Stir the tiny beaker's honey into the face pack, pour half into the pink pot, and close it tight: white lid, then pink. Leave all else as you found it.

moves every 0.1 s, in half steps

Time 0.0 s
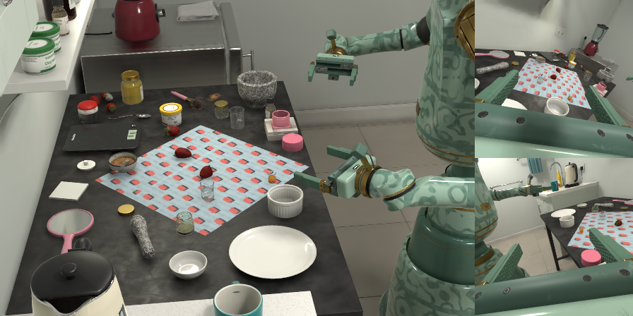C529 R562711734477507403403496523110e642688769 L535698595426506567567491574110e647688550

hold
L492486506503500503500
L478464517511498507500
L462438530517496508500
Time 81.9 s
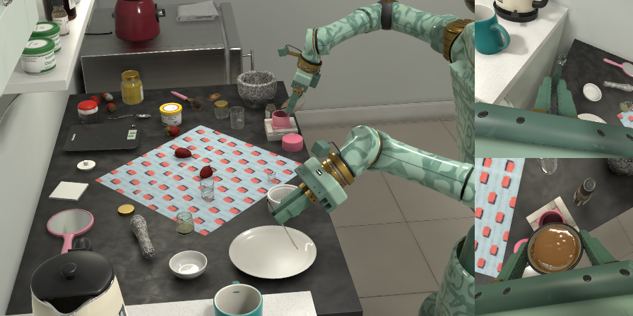C529 R533730732467594509524499597081e608675773 L512692533418550472468500595011e620672514

R498500502496500481500
R500500502496500483500
R500500500497500485500
R500498500496500489500
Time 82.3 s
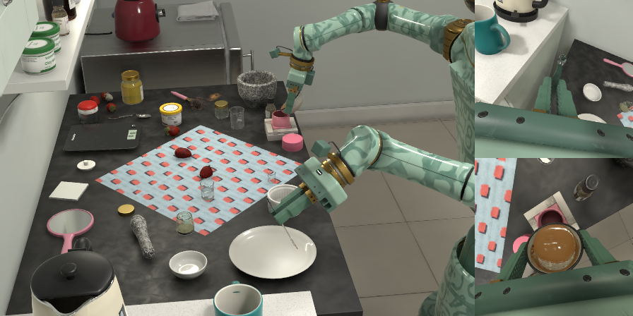C529 R532730733479598506524499597081e604675770 L512692533418550472468500595011e620672514

R500498500498500491500
R500498500497500493500
R500498500499500494500
R500498502500500492500
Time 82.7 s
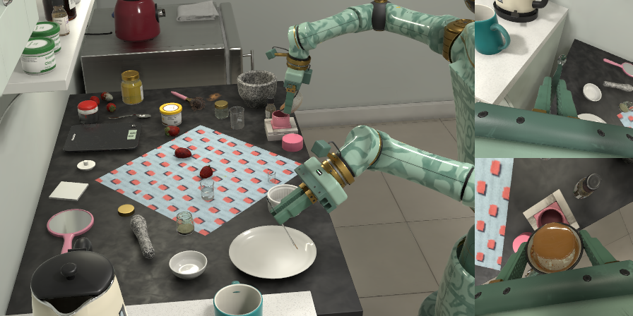C529 R532730733485599505523499597081e602675769 L512692533418550472468500595011e620672514

R500498500498500491500
R502498500497500493500
R502498500499500494500
R500498500497500493500
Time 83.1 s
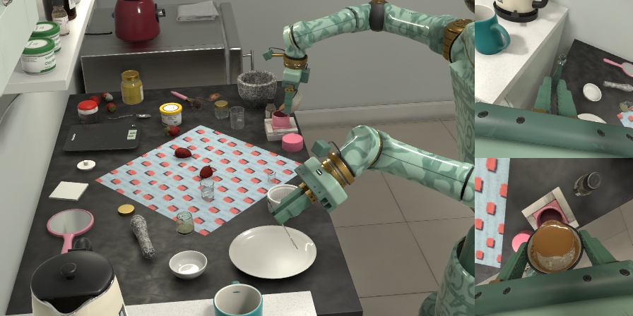C529 R532730733490599503523499597081e600674767 L512692533418550472468500595011e620672514

R500498500498500491500
R500498500498500491500
R500496500499500494500
R500496500499502494500
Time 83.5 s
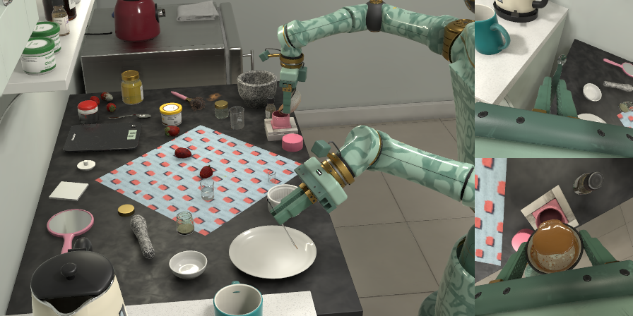C529 R532730733496600502523499597081e598674766 L512692533418550472468500595011e620672514

R500498500497500493500
R500498502498500491500
R502498500498500491500
R500498500499500494500
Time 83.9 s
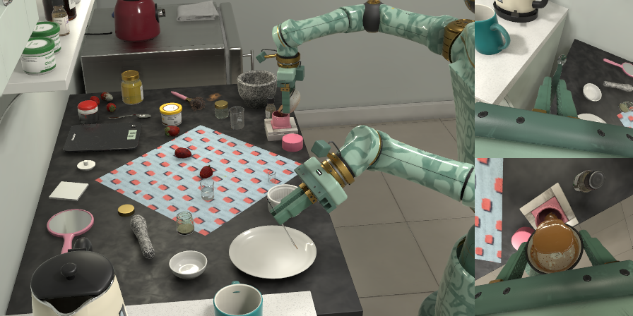C529 R532730733502600500523499597081e596674764 L512692533418550472468500595011e620672514

R500498500499500494500
R500498500497500493500
R500496502498500491500
hold
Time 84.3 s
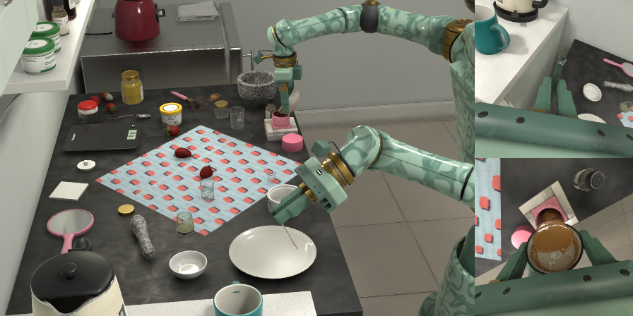C529 R531730733507600499523499597081e594674762 L512692533418550472468500595011e620672514

R500498500501500496500
hold
hold
hold
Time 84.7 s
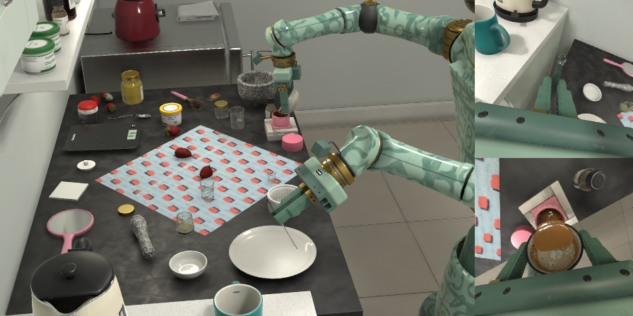C529 R531730733509600499523499597081e593674762 L512692533418550472468500595011e620672514

hold
hold
hold
hold
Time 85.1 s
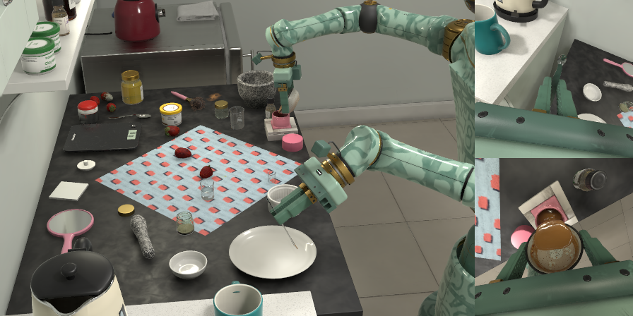C529 R531730733509600499523499597081e593674762 L512692533418550472468500595011e620672514

hold
hold
hold
hold
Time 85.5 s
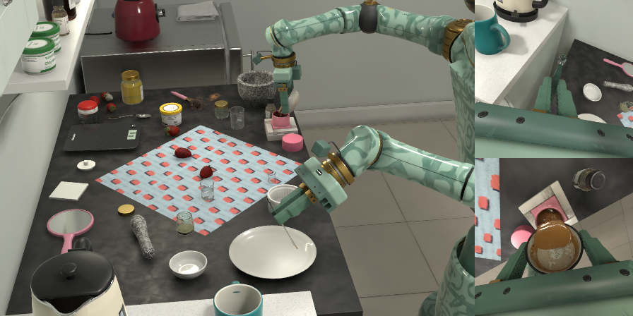C529 R531730733509600499523499597081e593674762 L512692533418550472468500595011e620672514

hold
hold
hold
hold
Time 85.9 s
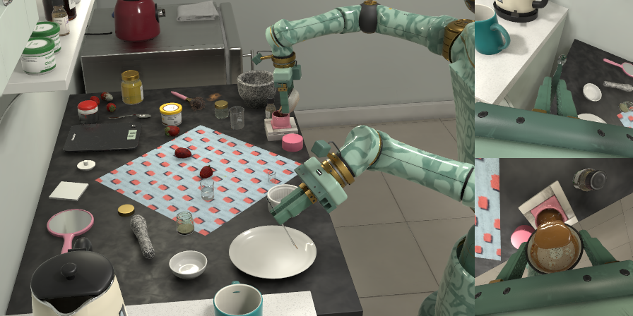C529 R531730733509600499523499597081e593674762 L512692533418550472468500595011e620672514

hold
hold
hold
hold
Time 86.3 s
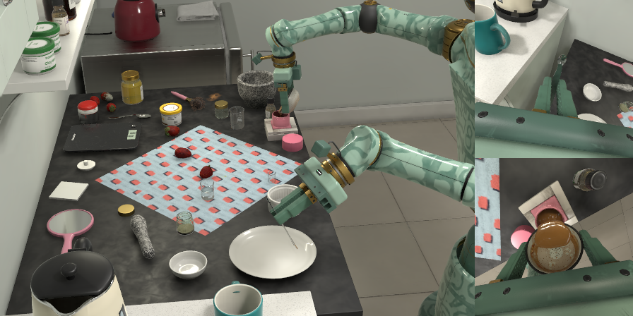C529 R531730733509600499523499597081e593674762 L512692533418550472468500595011e620672514

hold
hold
hold
hold
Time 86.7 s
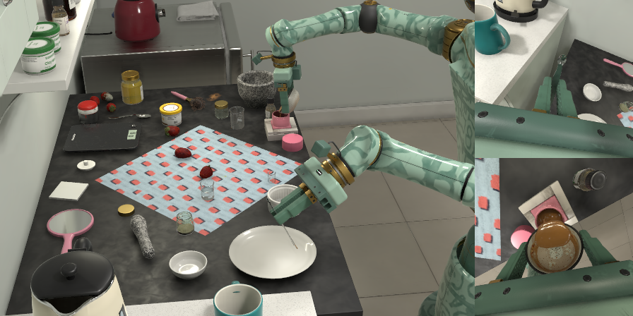C529 R531730733509600499523499597081e593674762 L512692533418550472468500595011e620672514

hold
hold
hold
hold
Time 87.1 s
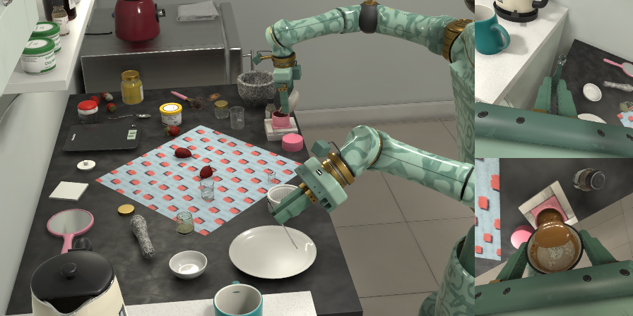C529 R531730733509600499523499597081e593674762 L512692533418550472468500595011e620672514

hold
hold
hold
hold
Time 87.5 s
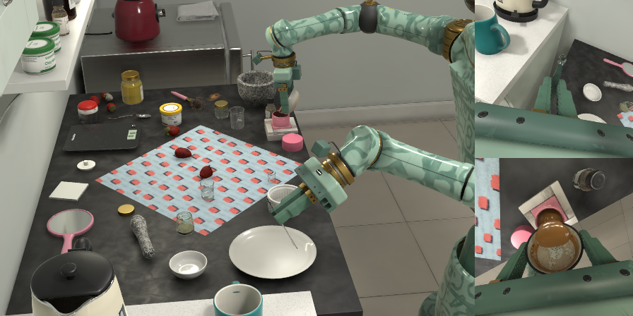C529 R531730733509600499523499597081e593674762 L512692533418550472468500595011e620672514

hold
hold
hold
hold
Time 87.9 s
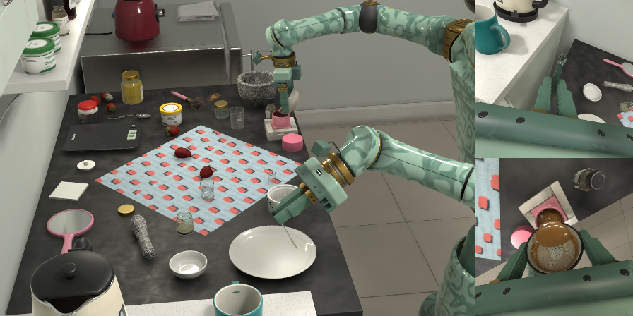C529 R531730733509600499523499597081e593674762 L512692533418550472468500595011e620672514

R502498500500500508500
R504498499502500517500
R506498499505500522500
R504498499505500524500
